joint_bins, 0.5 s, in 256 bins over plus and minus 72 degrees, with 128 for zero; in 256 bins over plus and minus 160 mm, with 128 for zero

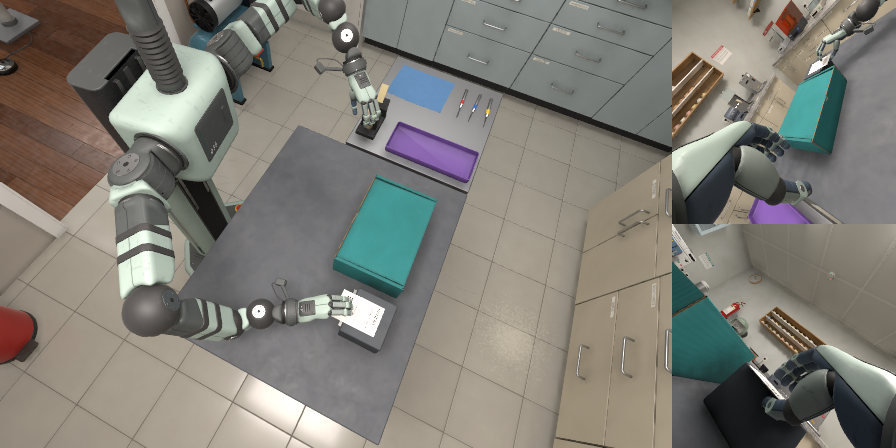R joints 105 55 11 102 -68 16 -92, 564 -286 82, 74 30 -60, 56 21 80, 26, tips 12 20 104, 18 58 105, 3 58 105, -10 59 102. L joints 124 72 80 124 56 -9 -70, 458 205 212, 13 -12 -98, -73 66 -18, 47, tips 13 -10 105, 18 -69 105, 3 -70 105, -11 -70 102. Torso joints 714. Base. Camera 562 -491 929, -9 44 -89, 95 30 5

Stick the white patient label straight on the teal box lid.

128 128 128 128 128 128 128 51 128 131 128 128 123 128 128 122 128 128 121 128 128 128 128 128 128 128 128 149 128 128 128 128 128 128 128 128 128 128 128 128 128 128 128 128
